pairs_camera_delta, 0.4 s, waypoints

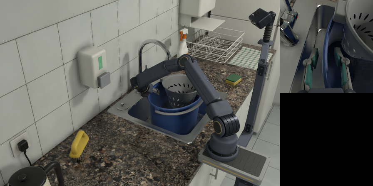R 76 -4 1720, 43 20 88, 90 3 -44, 40. Camera 1877, -1 -85 -53

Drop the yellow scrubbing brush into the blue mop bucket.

position x=-7 y=-20 z=-25
